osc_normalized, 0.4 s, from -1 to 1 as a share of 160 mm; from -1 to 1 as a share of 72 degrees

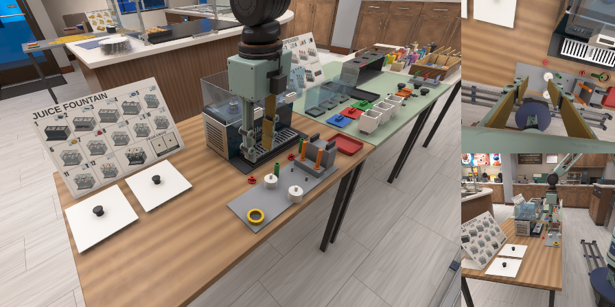R 698 -209 187, 0 -1 -100, -34 -94 1, 57. Base. Camera 518 269 558, 39 -69 -61, -89 -45 -6

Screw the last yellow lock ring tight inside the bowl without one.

[-0.119, 0.404, -0.416, 0.003, 0.000, 0.177, 0.36, 0.000, 0.000, 0.000]
